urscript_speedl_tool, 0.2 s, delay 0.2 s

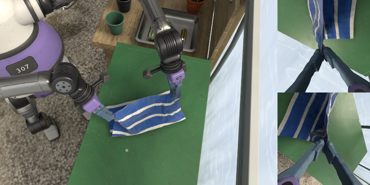R -95 744 278, 50 84 -22, 38 -44 -81, 1. L 138 745 372, 22 94 -27, -38 34 86, 1. Camera 1886, 1 90 44, 100 -1 0

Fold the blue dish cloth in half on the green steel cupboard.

speedl(in_tool([0.022, 0.086, -0.056, -0.01, -0.01, 0.01]), a=5) # right
rq_move(255) # right
speedl(in_tool([-0.004, -0.088, -0.064, 0.03, 0.00, 0.01]), a=5) # left
rq_move(255) # left
